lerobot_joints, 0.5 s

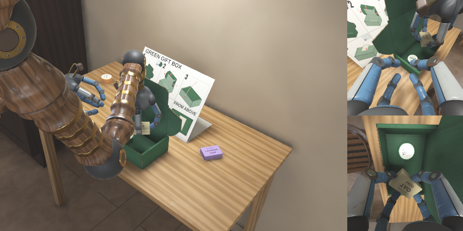R joints 5 21 -38 89 10 -105 80, 629 -22 135, 3 -6 -100, 69 -72 6, 75, tips 0 -46 179, 36 0 177, -1 49 179, -32 0 177. L joints 52 -11 -29 108 48 -82 60, 596 180 159, 52 -63 -57, -28 -76 58, 43, tips 0 31 179, 31 0 178, 0 -31 178, -31 0 179. Torso joints 575. Base. Camera -106 -717 943, 65 47 -60, 62 -78 7
{"right_j1.pos": 5.2, "right_j2.pos": 21.4, "right_j3.pos": -38.4, "right_j4.pos": 88.7, "right_j5.pos": 9.6, "right_j6.pos": -105.4, "right_j7.pos": 79.8, "right_grip.pos": 39, "right_thumb_x.pos": 0.0, "right_thumb_y.pos": -46.0, "right_thumb_z.pos": 178.6, "right_index_x.pos": 36.4, "right_index_y.pos": 0.4, "right_index_z.pos": 177.0, "right_middle_x.pos": -0.6, "right_middle_y.pos": 48.9, "right_middle_z.pos": 178.6, "right_ring_x.pos": -32.5, "right_ring_y.pos": 0.3, "right_ring_z.pos": 176.7, "left_j1.pos": 52.0, "left_j2.pos": -11.0, "left_j3.pos": -28.8, "left_j4.pos": 107.6, "left_j5.pos": 47.7, "left_j6.pos": -82.0, "left_j7.pos": 60.3, "left_grip.pos": 22, "left_thumb_x.pos": 0.0, "left_thumb_y.pos": 31.3, "left_thumb_z.pos": 178.7, "left_index_x.pos": 30.9, "left_index_y.pos": 0.0, "left_index_z.pos": 178.4, "left_middle_x.pos": 0.1, "left_middle_y.pos": -31.0, "left_middle_z.pos": 178.4, "left_ring_x.pos": -30.9, "left_ring_y.pos": 0.2, "left_ring_z.pos": 178.6, "t1.pos": 575.1, "forward.pos": 0.0, "left.pos": 0.0, "turn_left.pos": 0.0}

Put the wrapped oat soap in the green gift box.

{"right_j1.pos": 4.4, "right_j2.pos": 20.9, "right_j3.pos": -38.1, "right_j4.pos": 82.6, "right_j5.pos": 9.0, "right_j6.pos": -99.1, "right_j7.pos": 79.2, "right_grip.pos": 31, "right_thumb_x.pos": 0.0, "right_thumb_y.pos": -22.0, "right_thumb_z.pos": 168.6, "right_index_x.pos": 14.8, "right_index_y.pos": -0.1, "right_index_z.pos": 167.3, "right_middle_x.pos": 0.4, "right_middle_y.pos": 15.1, "right_middle_z.pos": 164.3, "right_ring_x.pos": -16.4, "right_ring_y.pos": 1.3, "right_ring_z.pos": 169.7, "left_j1.pos": 52.0, "left_j2.pos": -11.0, "left_j3.pos": -28.8, "left_j4.pos": 107.6, "left_j5.pos": 47.7, "left_j6.pos": -82.0, "left_j7.pos": 60.3, "left_grip.pos": 22, "left_thumb_x.pos": 0.0, "left_thumb_y.pos": 30.9, "left_thumb_z.pos": 178.9, "left_index_x.pos": 31.3, "left_index_y.pos": 0.0, "left_index_z.pos": 178.6, "left_middle_x.pos": 0.1, "left_middle_y.pos": -31.3, "left_middle_z.pos": 178.6, "left_ring_x.pos": -31.2, "left_ring_y.pos": 0.2, "left_ring_z.pos": 178.7, "t1.pos": 575.1, "forward.pos": 0.1, "left.pos": 0.0, "turn_left.pos": 0.0}
